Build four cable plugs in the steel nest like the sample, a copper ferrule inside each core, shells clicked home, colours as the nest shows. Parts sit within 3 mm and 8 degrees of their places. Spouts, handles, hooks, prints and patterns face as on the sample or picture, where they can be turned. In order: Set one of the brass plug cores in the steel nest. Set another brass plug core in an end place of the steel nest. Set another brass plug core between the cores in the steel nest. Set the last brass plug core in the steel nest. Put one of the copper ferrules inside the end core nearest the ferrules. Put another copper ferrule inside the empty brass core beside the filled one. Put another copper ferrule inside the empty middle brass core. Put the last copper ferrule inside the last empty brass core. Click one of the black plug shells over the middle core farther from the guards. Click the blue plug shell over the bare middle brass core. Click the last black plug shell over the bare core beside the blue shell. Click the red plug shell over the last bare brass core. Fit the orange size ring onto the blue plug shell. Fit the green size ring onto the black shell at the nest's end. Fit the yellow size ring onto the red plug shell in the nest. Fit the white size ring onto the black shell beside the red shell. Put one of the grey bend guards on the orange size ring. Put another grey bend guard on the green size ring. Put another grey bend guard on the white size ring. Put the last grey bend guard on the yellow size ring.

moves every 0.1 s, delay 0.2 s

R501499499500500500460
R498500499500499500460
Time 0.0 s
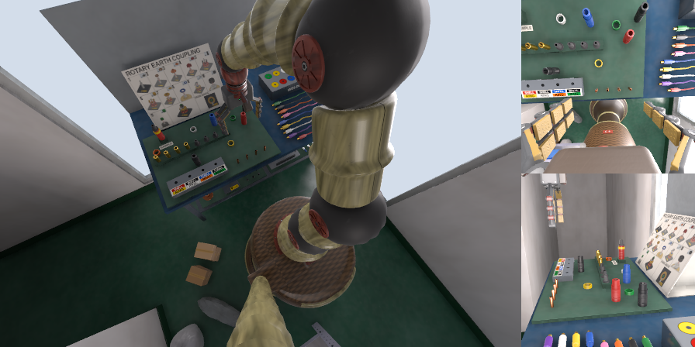C565 R482654376500600500588500547132e522529296

R494502500500498500460
R486505501500495500500
R477508502500491500500
R470510503500487501460
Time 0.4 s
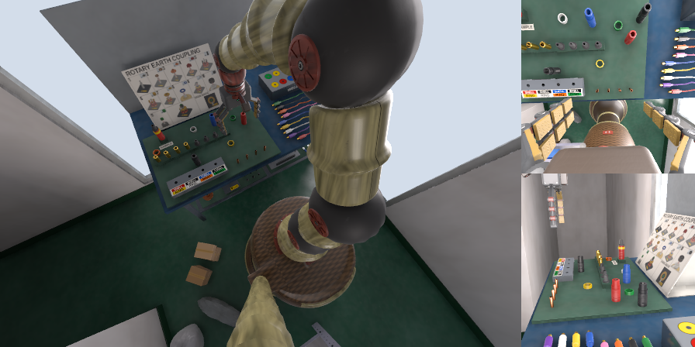C565 R480655376501600500587500549131e521530297

R468512503500484501460
R468511503500483501460
R470511502501483501460
R472510502501483501460
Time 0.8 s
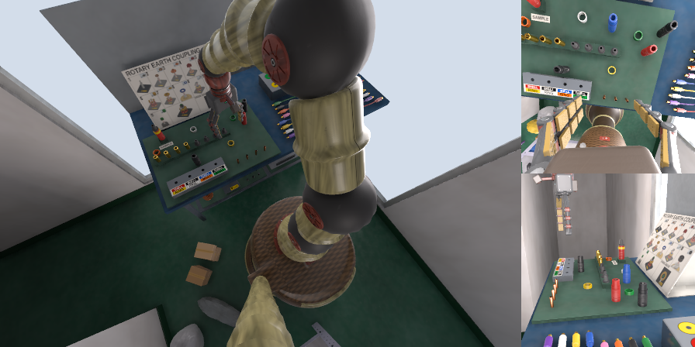C565 R467661378501600499575500566099e515532303

R474509502500482501460
R474509502500482501460
R474509502500483501467
R474509502500483501500
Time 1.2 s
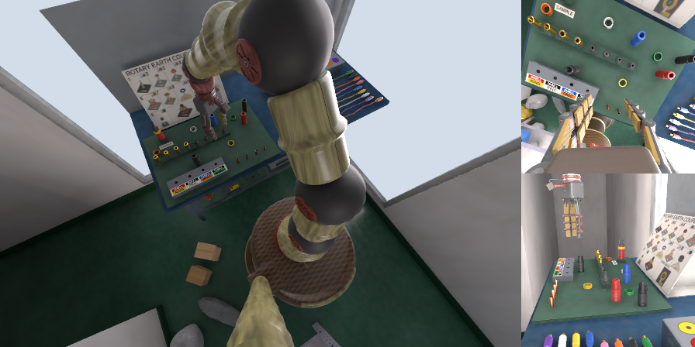C565 R455665379501600500556500583062e507536309

R474509503501483501500
R474510502501482501500
R473510502500482500500
R471510503500483500500
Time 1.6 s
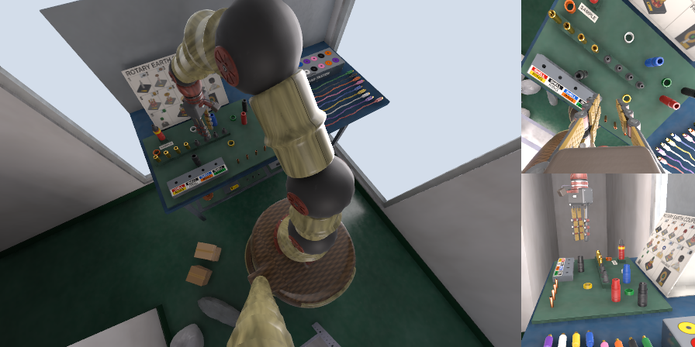C565 R443670380500600500534500594034e500540313

R469512503500483501500
R466515502500483501500
R462517503500483501500
R462519503501487501500
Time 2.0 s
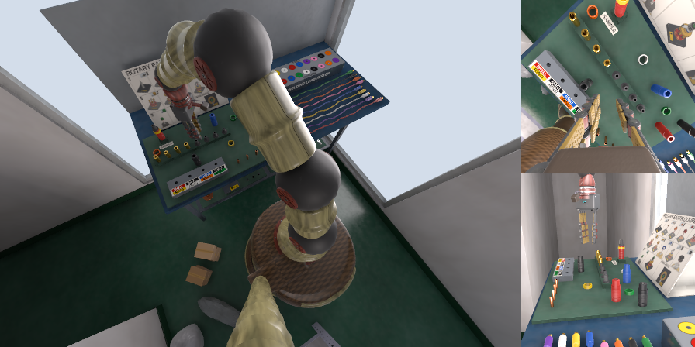C565 R430676381501600500508500600034e492546317

R466519503
R474517502
R484515502500500501500
R492513501
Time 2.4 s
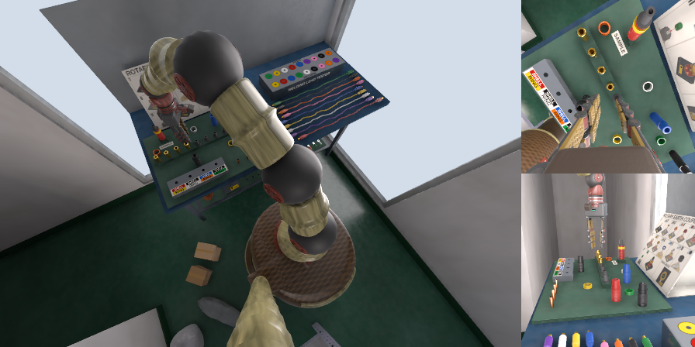C565 R415684383501600500493500600034e481555322

R498510500
R501507499
R502504499
hold
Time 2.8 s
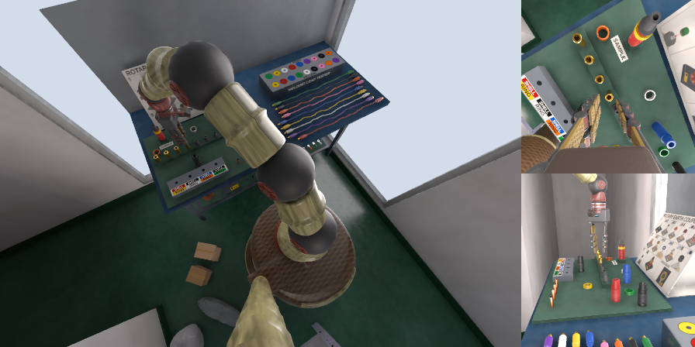C565 R411690383501600500493500600034e476560324

R501499500
hold
hold
hold
hold
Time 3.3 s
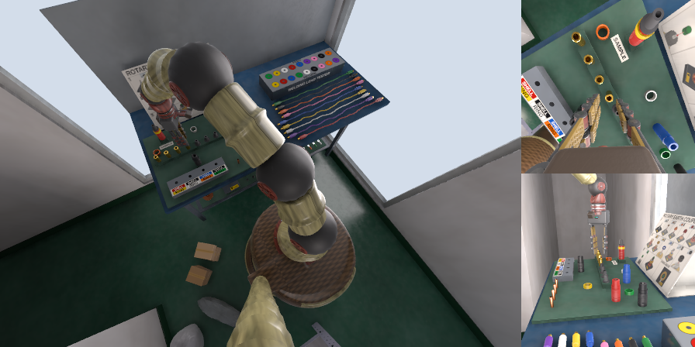C565 R411691383500600500493500600034e476561325

hold
R503496499
hold
hold
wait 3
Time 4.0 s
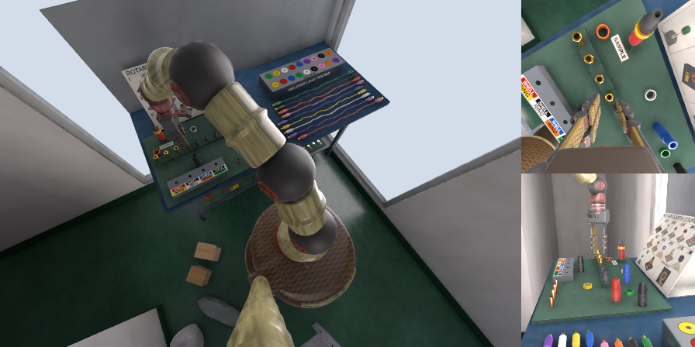C565 R412691383500600500493500600034e476560325

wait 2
R501501500
R500504501
R499510502
R498515502
R500519501
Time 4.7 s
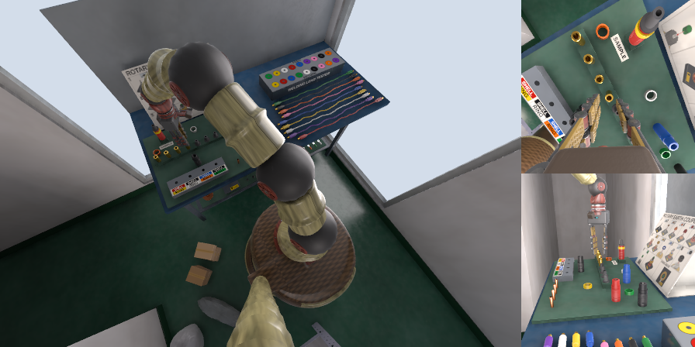C565 R411692383500600500493500600034e475561325

R501518500
R502513500
R502509499
hold
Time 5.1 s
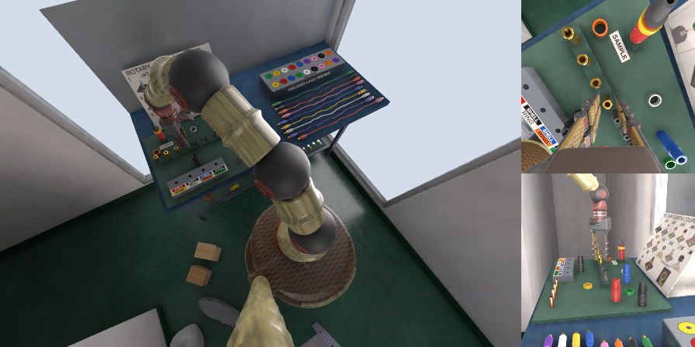C565 R411701384500600500493500600034e473567328

hold
hold
hold
R501498500500500501478
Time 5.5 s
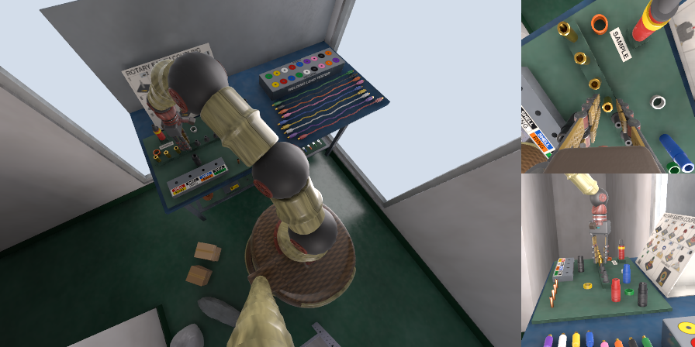C565 R411703384500600500493500600034e472567328

hold
hold
hold
hold
hold
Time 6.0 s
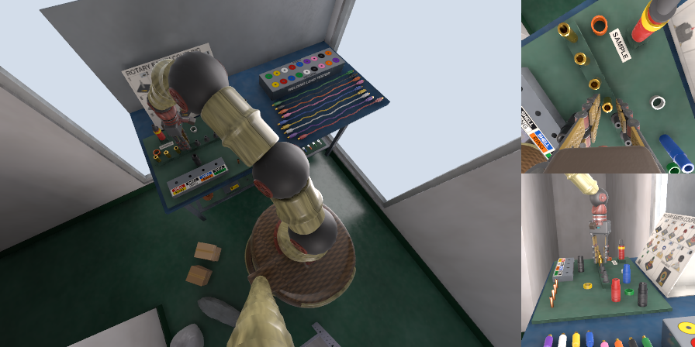C565 R411703384499600500494500600030e472567328

hold
hold
hold
R502498499500500500490
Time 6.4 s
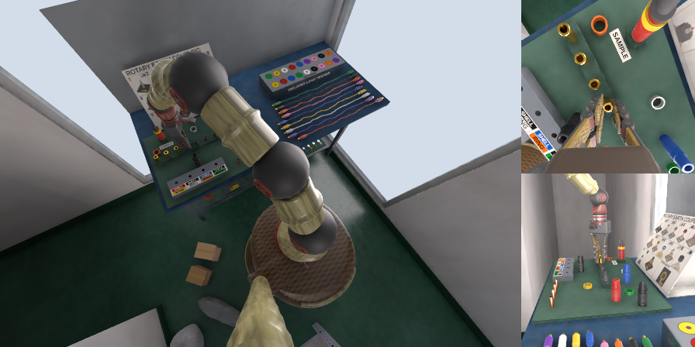C565 R411703384499600500493500600019e473567328

hold
hold
hold
hold
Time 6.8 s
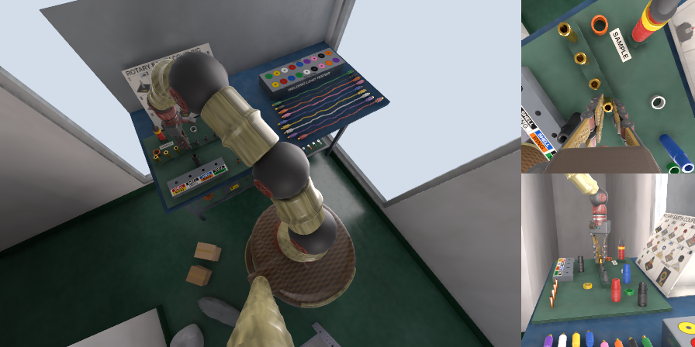C565 R411703384500600500493500600018e473567328

hold
R501495500
R501490500
R501485500
R502481499500501500500
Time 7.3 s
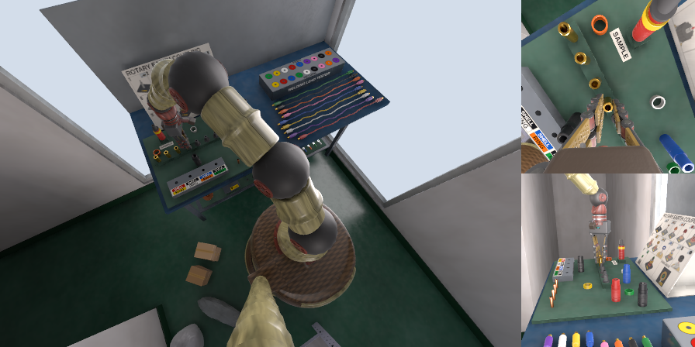C565 R411702384500600500493500600018e473567328

R503474497500504501500
R505468494500508502500
R509466489500513503500
R513468484500516504500
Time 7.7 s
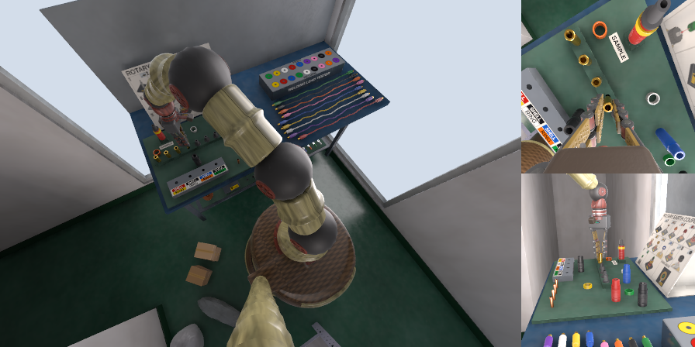C565 R411695384499600500496500600018e475563326

R516473480500517505500
R517479478500517505500
R519485477501517504500
R519490475501517504500
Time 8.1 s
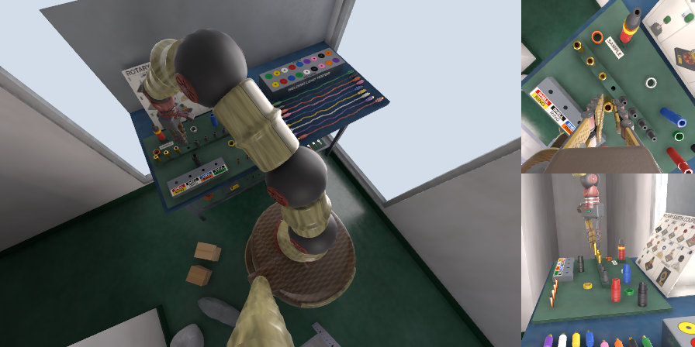C565 R415683378493600502517500599018e484552318

R520492474501517504500
R521494472501517504500
R524498470501517504500
R525502468502516503500
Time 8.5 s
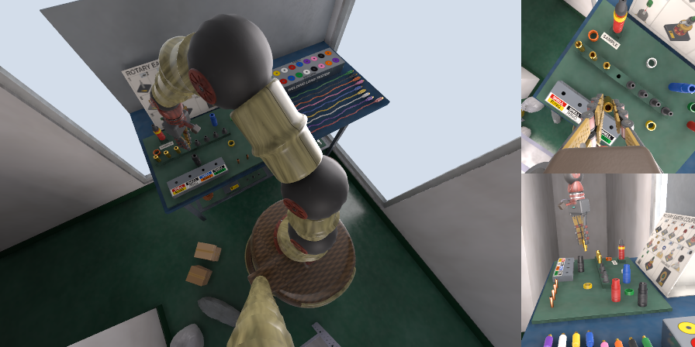C565 R422678368488599506541499591018e493543309

R523511471501512502500
R519518476500507501500
R512522485
R506519493
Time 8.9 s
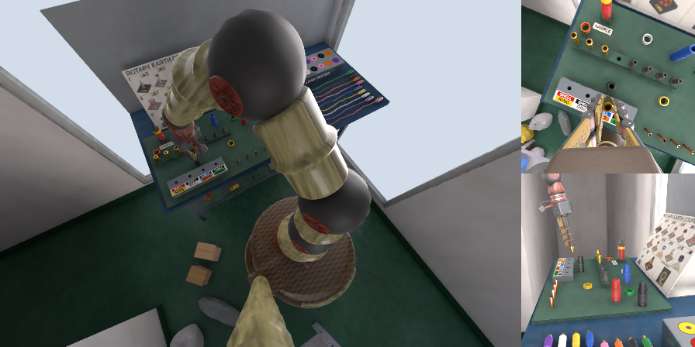C565 R431680356485598512560500580018e500538300

R503514498500500500500
R502509499
R502505499
R502502499
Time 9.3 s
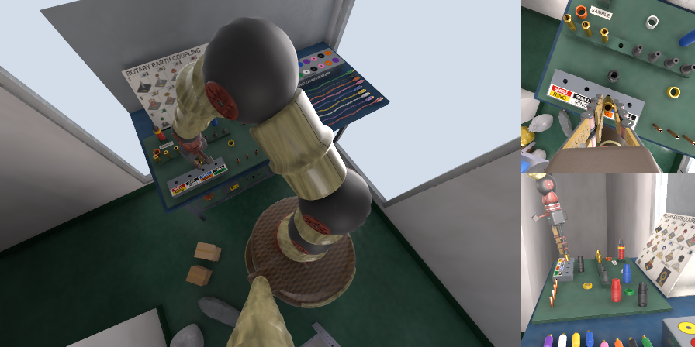C565 R434689351485598512562500578018e498540301

R501500500
hold
hold
hold
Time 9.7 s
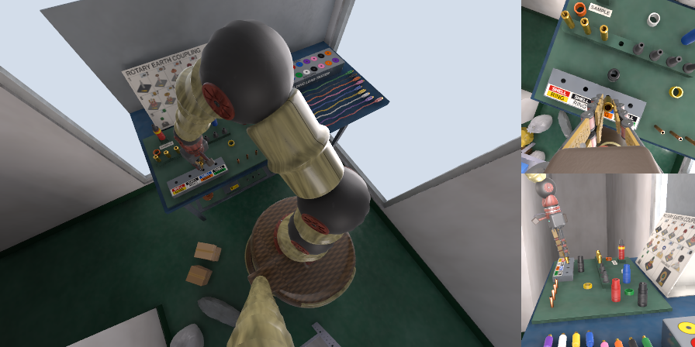C565 R434691351485598512562500578018e497541302

hold
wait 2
R502505499501500501500
R502512498502500502500
R502513498
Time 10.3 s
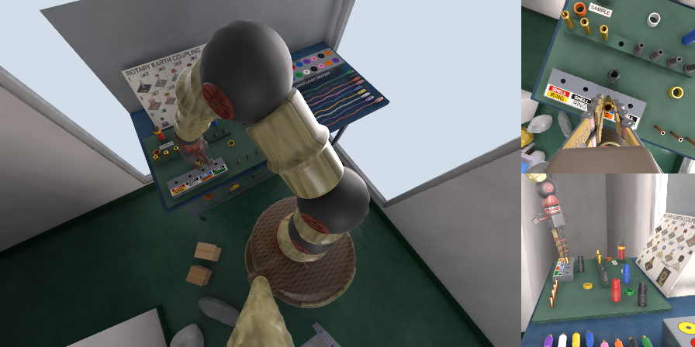C565 R434691352485598512562500578018e497541302

R501507499501500501500
R502503500
R502501500
R502500499499500499500
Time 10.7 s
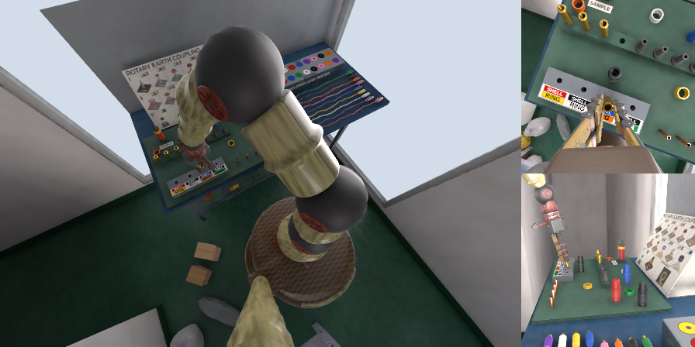C565 R435697351483598514562499578018e495543303

R501499499498500497500
R499499501495500493500
R497500503493500490500
R497501504493500491500
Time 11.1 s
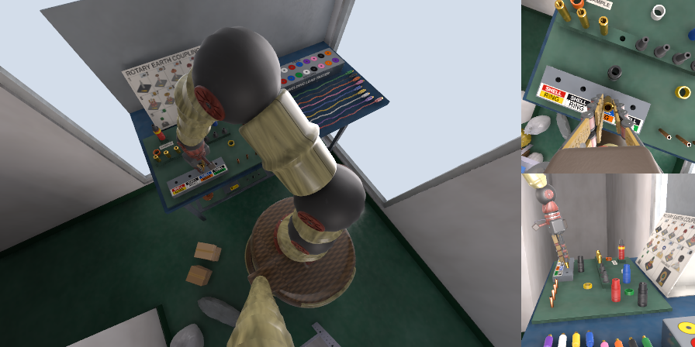C565 R434697351486598512562499578018e493544304

R497502503495500494500
R499503501497500497500
R501505500
R501505500
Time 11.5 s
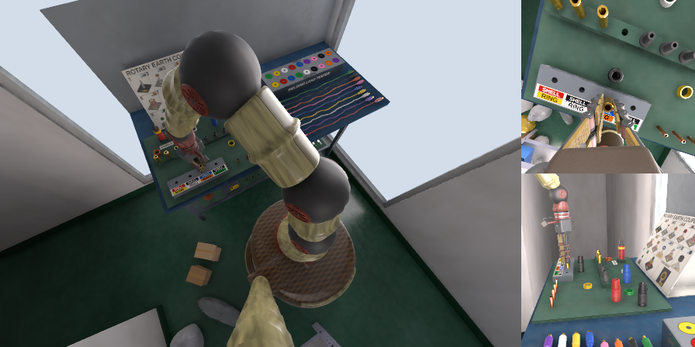C565 R433699352499600502562499578018e488547309

R501503500
R501500500
hold
hold
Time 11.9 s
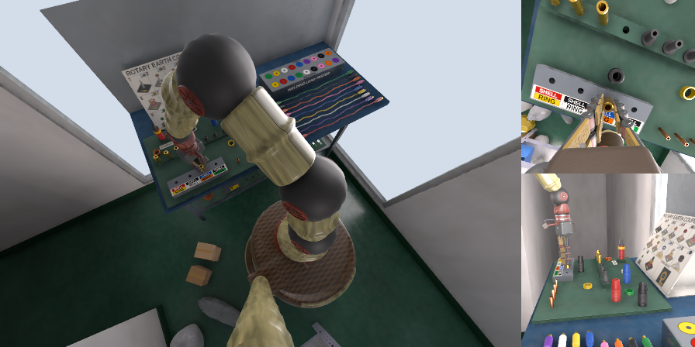C565 R433701353499600502562499578018e486549310

R501500500500500500510
hold
hold
hold
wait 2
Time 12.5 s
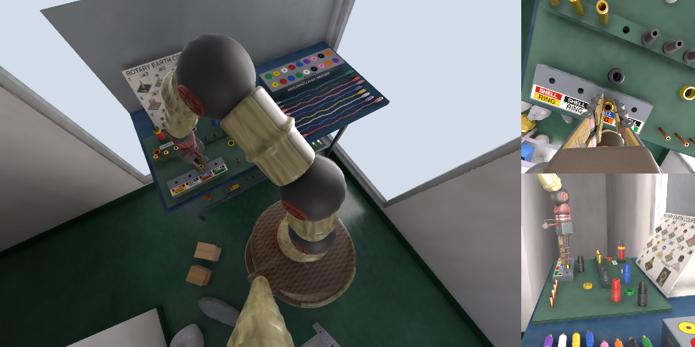C565 R433701353499600502562499578018e485549311

hold
hold
hold
hold
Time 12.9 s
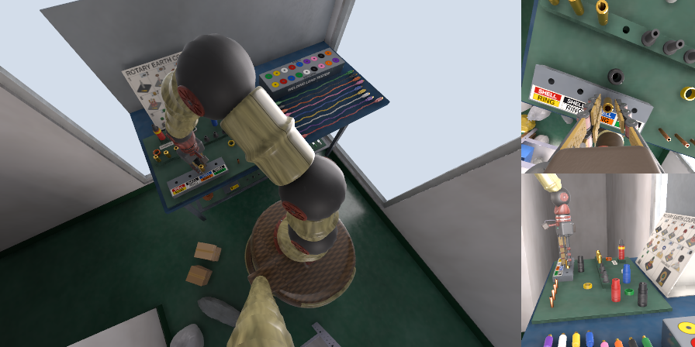C565 R433701352499600502562499578028e486549310

R501494499500500500505
R501489499
R502484500
R501481500
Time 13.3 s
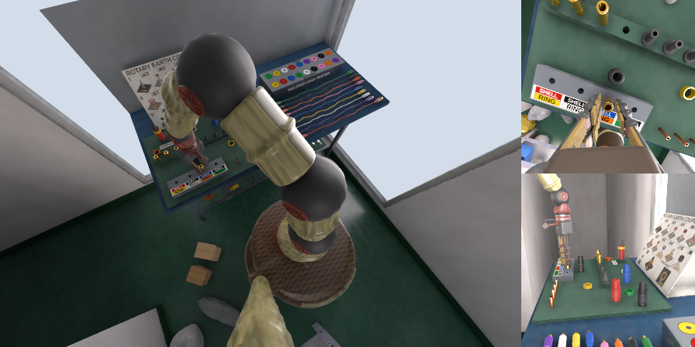C565 R433700352499600502562499578028e486549310

R495477503500496500500
R486475506500491500500
R476479511500487500500
R469485514500485500500
